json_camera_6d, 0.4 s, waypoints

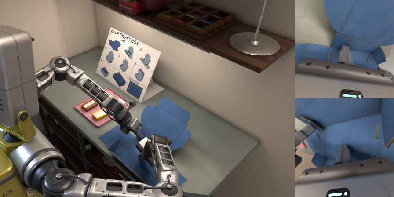R -24 262 1211, -31 45 84, 62 76 -18, 0. L -34 175 1282, 51 65 56, 65 13 -75, 0. Base. Camera 983, 0 -78 -63
{"right": {"position": [-0.024, 0.262, 1.211], "rotation": [0.718, -0.469, 0.515, 0.624, 0.761, -0.176], "gripper": 0.000}, "left": {"position": [-0.034, 0.175, 1.282], "rotation": [0.559, -0.747, 0.359, 0.653, 0.130, -0.746], "gripper": 0.000}, "base": [0.000, 0.000, 0.000]}

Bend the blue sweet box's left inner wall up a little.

{"right": {"position": [-0.025, 0.271, 1.217], "rotation": [0.729, -0.451, 0.515, 0.612, 0.767, -0.194], "gripper": 0.000}, "left": {"position": [-0.094, 0.131, 1.272], "rotation": [0.613, -0.682, 0.400, 0.670, 0.179, -0.721], "gripper": 0.000}, "base": [0.000, 0.000, 0.000]}
